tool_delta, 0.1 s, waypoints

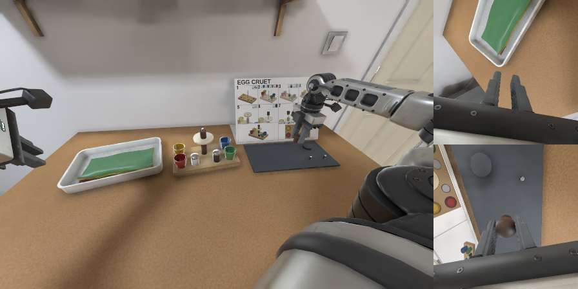R 330 337 481, 0 100 0, 19 0 -98, 30. L -389 210 228, -29 87 41, 50 50 -70, 18. Base. Head -35 38. Camera 431, 0 61 79, 100 0 0

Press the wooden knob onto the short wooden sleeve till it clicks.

R454494472500500500470 L501499499500499499500 B500500500 E504499
